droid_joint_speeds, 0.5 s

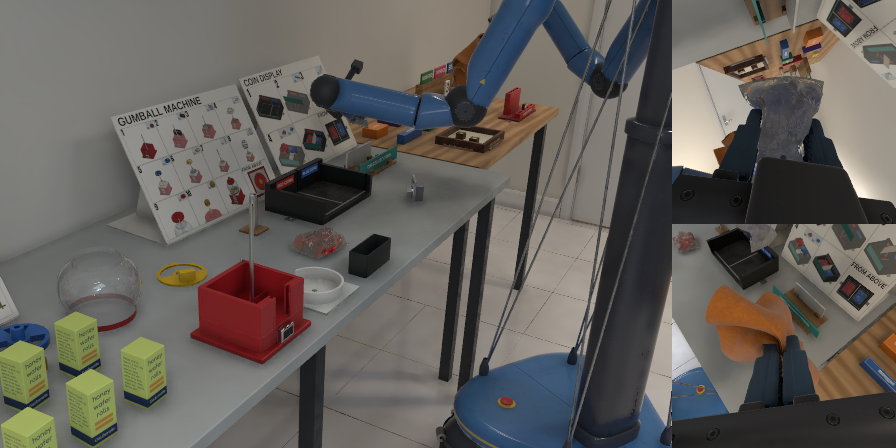R joints -6 18 113 51 -105 119, 518 0 1126, 13 77 -63, 98 -2 17, 7. L joints 50 16 82 69 -104 62, 500 406 1002, 58 -73 -37, 79 38 48, 43. Torso joints 752. Base. Camera -1175 1434 1508, 79 -47 -39, -49 -87 4

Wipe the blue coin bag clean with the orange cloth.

[-0.02, 0.01, 0.00, 0.03, 0.01, 0.15, 0.95, -0.47, -0.13, -0.27, 0.97, -0.01, 0.42, 0.55, 0.000, 0.000, 0.000, 0.000]
